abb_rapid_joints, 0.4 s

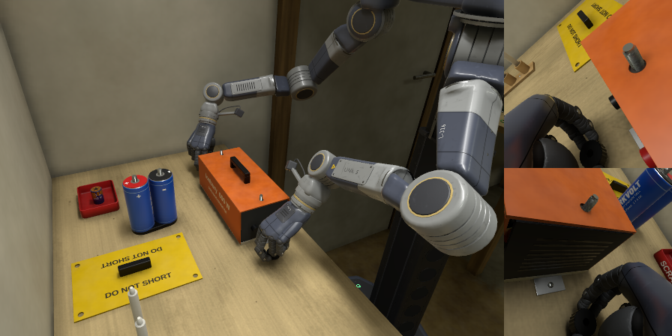R joints 47 44 -60 53 73 -68 -75, 544 -268 25, 0 0 -100, 46 89 0, 24, tips 15 28 124, 24 67 125, 6 67 125, -10 40 62, -21 39 56. L joints 49 55 -128 104 5 -76 106, 403 150 23, 0 0 -100, -95 -30 0, 25, tips 15 -28 124, 24 -68 125, 6 -67 125, -10 -40 63, -21 -39 56. Torso joints 687. Base. Camera 566 731 611, -15 -84 -51, -99 16 3
T_ROB_R: MoveAbsJ [47.4,44.1,-59.9,52.8,73.5,-68.3,-75.5], vmax, fine, tool0;
T_ROB_R: g_MoveTo 24.4;
T_ROB_R: Set_thumb [15.3,27.6,124.3];
T_ROB_R: Set_index [23.6,67.1,125.4];
T_ROB_R: Set_middle [6.0,67.0,125.4];
T_ROB_R: Set_ring [-9.6,40.1,62.5];
T_ROB_R: Set_little [-20.8,39.4,56.4];
T_ROB_L: MoveAbsJ [48.7,55.2,-128.5,103.5,5.3,-75.6,106.4], vmax, fine, tool0;
T_ROB_L: g_MoveTo 24.5;
T_ROB_L: Set_thumb [15.4,-28.0,124.0];
T_ROB_L: Set_index [23.6,-67.8,125.2];
T_ROB_L: Set_middle [5.9,-67.2,125.1];
T_ROB_L: Set_ring [-9.6,-40.2,62.7];
T_ROB_L: Set_little [-21.1,-39.3,56.5];
Set_torso [687.2];
Set_base [0.0,0.0,0.0];

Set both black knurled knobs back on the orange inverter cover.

T_ROB_R: MoveAbsJ [50.5,48.1,-59.6,63.6,73.4,-76.2,-66.7], vmax, fine, tool0;
T_ROB_R: g_MoveTo 9.3;
T_ROB_R: Set_thumb [16.3,41.4,121.1];
T_ROB_R: Set_index [22.8,60.2,123.4];
T_ROB_R: Set_middle [6.0,59.2,122.5];
T_ROB_R: Set_ring [-9.6,40.0,58.4];
T_ROB_R: Set_little [-20.5,39.4,53.6];
T_ROB_L: MoveAbsJ [48.7,59.3,-124.5,110.7,10.1,-80.5,104.1], vmax, fine, tool0;
T_ROB_L: g_MoveTo 9.9;
T_ROB_L: Set_thumb [15.4,-41.9,121.1];
T_ROB_L: Set_index [22.6,-59.9,123.3];
T_ROB_L: Set_middle [5.9,-60.2,123.2];
T_ROB_L: Set_ring [-9.6,-40.2,58.6];
T_ROB_L: Set_little [-20.8,-39.6,53.7];
Set_torso [688.6];
Set_base [-0.1,0.0,0.0];
